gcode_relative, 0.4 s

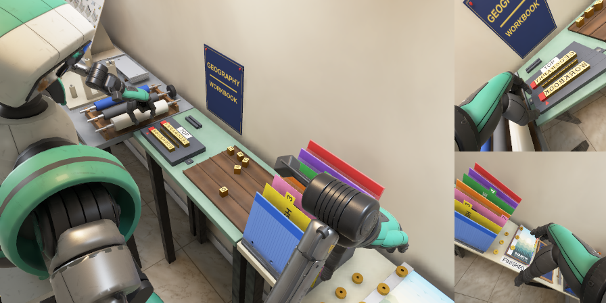R 381 -459 1093, 0 0 -100, 100 0 0, 96, tips 15 -12 123, 21 106 124, 4 106 125, -13 107 122, -28 104 102. L 385 385 872, 6 0 -100, -100 4 -6, 24, tips 15 -20 124, 15 -74 126, 7 -44 74, -10 -41 65, -21 -39 59. Base. Camera 24 -621 1585, 44 63 -64, 82 -58 0

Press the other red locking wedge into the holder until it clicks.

T2 G91 G1 X-55.6 Y37.7 Z37.6 A-1.1 B-11.6 C-12.3 S31.8
